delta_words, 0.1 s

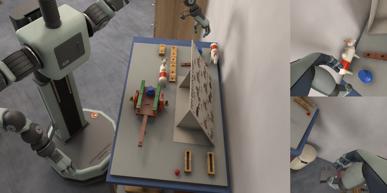R -267 988 439, 6 100 -5, 81 -8 -58, 24, tips 13 21 105, 20 57 105, 6 58 105, -8 34 55. L 324 1012 1262, 0 100 2, -89 -1 46, 38, tips 12 -13 104, 20 -64 105, 6 -65 105, -8 -34 55. Base. Camera 1171, 1 78 62, 100 -2 0

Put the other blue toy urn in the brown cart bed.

R left 1 up 2 away 3 tipaway 0t500500500i500500500m500500500r500500500 L left 1 away 3 tipaway 0t500501500i500500500m500500500r500500500 B505497491
